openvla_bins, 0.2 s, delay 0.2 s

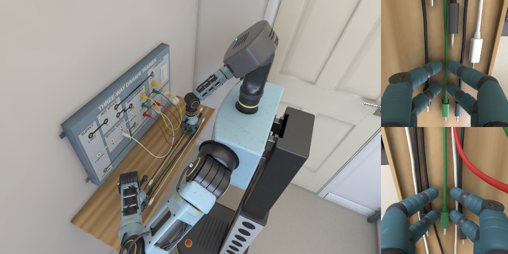R -10 23 1338, -8 72 69, -87 -39 30, 14, tips 19 -15 131, 19 15 131, -19 15 131, -19 -16 131. L -234 347 1026, -3 66 75, 90 35 -27, 5, tips 18 11 131, 19 -11 131, -19 -12 131, -19 11 131. Base. Camera 1016, 5 -68 -74

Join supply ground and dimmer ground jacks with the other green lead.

128 128 128 128 128 128 35 128 128 128 128 128 128 128 128 128 128 128 128 128 128 128 129 128 128 49 128 131 128 128 125 128 128 124 128 128 132 128 128 128 128
